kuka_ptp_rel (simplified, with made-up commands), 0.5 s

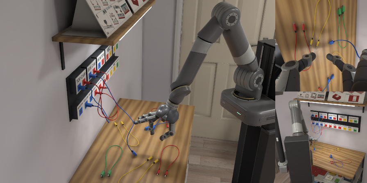R joints -10 26 -16 134 -18 1 59, 526 -70 932, 33 -14 -93, 65 -68 33, 34, tips 0 -29 176, 30 125 157, 0 28 178, -30 125 157. Torso joints 826. Base. Camera 1164 1232 1852, -34 -84 -42, -93 37 1

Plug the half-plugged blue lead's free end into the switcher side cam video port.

PTP_REL {A1 14.67, A2 8.59, A3 10.91, A4 -9.99, A5 19.69, A6 2.05, A7 16.57}
GRIP(33.9)
